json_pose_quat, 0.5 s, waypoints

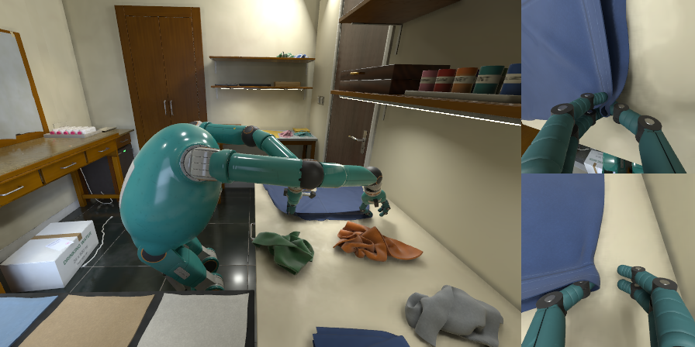R 763 -309 836, 48 21 -85, 81 -49 33, 26, tips 0 -23 146, 12 21 147, -12 20 147. L 421 -190 835, 11 37 -92, -43 -82 -38, 0, tips 0 5 146, 12 -8 146, -12 -7 148. Base. Camera 3 -987 1347, 31 88 -36, 95 -32 1
{"right": {"position": [0.763, -0.309, 0.836], "rotation": [0.038, 0.819, 0.505, 0.269], "gripper": 0.026, "thumb": [0.000, -0.023, 0.146], "index": [0.012, 0.021, 0.147], "middle": [-0.012, 0.020, 0.147]}, "left": {"position": [0.421, -0.190, 0.835], "rotation": [0.196, -0.953, 0.230, -0.012], "gripper": 0.000, "thumb": [0.000, 0.005, 0.146], "index": [0.012, -0.008, 0.146], "middle": [-0.012, -0.007, 0.148]}, "base": [0.000, 0.000, 0.000]}

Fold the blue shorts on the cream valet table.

{"right": {"position": [0.775, -0.313, 0.835], "rotation": [0.039, 0.819, 0.504, 0.270], "gripper": 0.012, "thumb": [0.000, -0.020, 0.145], "middle": [-0.012, 0.021, 0.146]}, "left": {"rotation": [0.196, -0.953, 0.230, -0.011], "thumb": [0.000, -0.025, 0.126], "index": [0.012, 0.014, 0.135], "middle": [-0.012, 0.018, 0.134]}}
